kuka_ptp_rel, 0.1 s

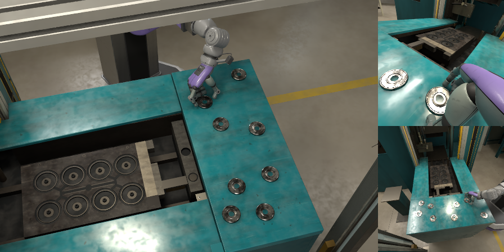R joints 5 97 29 142 77 -76, 639 -164 153, 43 -3 -90, -14 -99 -3, 37, tips 17 8 116, 15 84 113, 6 36 86, -9 32 78, -18 32 70. Torso joints 570. Base. Camera 1403 -865 1475, -44 36 -82, 63 78 1

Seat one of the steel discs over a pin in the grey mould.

PTP_REL {A1 0.02, A2 -0.19, A3 0.4, A4 -0.02, A5 -0.16, A6 0.11}
GRIP(31.2)
SET_thumb({thumb_x 0.2, thumb_y 2.6, thumb_z -3.2})
SET_index({index_x 0.5, index_y -1.9, index_z -2.3})
